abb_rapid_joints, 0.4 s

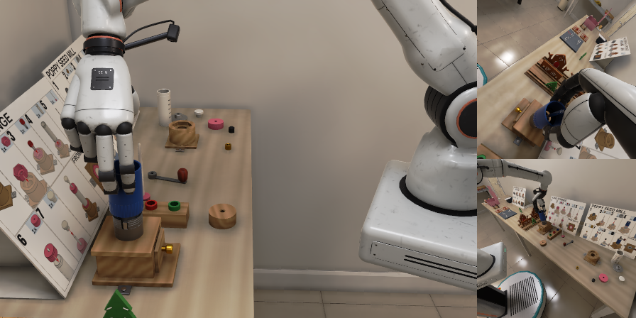R joints -22 34 77 4 91 -134, 578 312 204, 6 -10 -99, -49 87 -12, 52, tips 23 28 176, 34 102 178, 8 101 178, -14 60 79, -31 59 72. Torso joints 521. Base. Camera 105 914 606, 35 -82 -45, -91 -40 2
MoveAbsJ [-21.6,33.6,76.5,4.2,90.7,-134.0], vmax, fine, tool0;
g_MoveTo 52.5;
Set_thumb [22.9,28.1,176.5];
Set_index [34.2,102.4,178.2];
Set_middle [8.2,101.3,177.5];
Set_ring [-14.1,60.5,79.5];
Set_little [-30.9,59.2,72.3];
Set_torso [521.3];
Set_base [0.0,0.0,0.0];

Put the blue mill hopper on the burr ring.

MoveAbsJ [-21.2,34.7,76.7,5.4,90.3,-135.0], vmax, fine, tool0;
g_MoveTo 37.8;
Set_thumb [22.9,46.1,173.5];
Set_index [32.9,92.2,176.5];
Set_middle [9.0,94.2,175.8];
Set_ring [-14.3,60.9,79.1];
Set_little [-30.3,59.1,72.3];
